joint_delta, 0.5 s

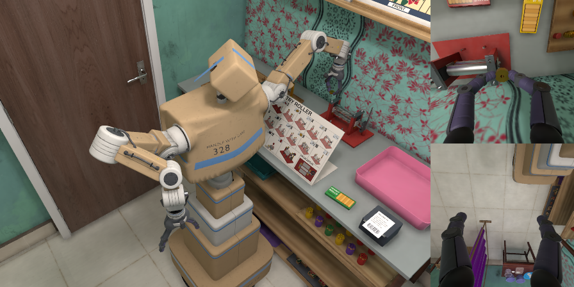R joints -13 134 16 133 -56 27 64, 274 -383 229, 0 0 -100, 0 100 0, 126, tips 0 -74 146, 0 74 147. L joints 16 125 -88 71 -27 52 64, 2 765 192, 0 0 -100, -100 8 0, 19, tips 0 18 145, 0 -18 146. Torso joints 504. Base. Camera 908 -682 1345, -58 42 -69, 60 80 -2

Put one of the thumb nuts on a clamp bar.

R502499499502499500500500 L501501498501500500499486t500489495i500518493 B574508500
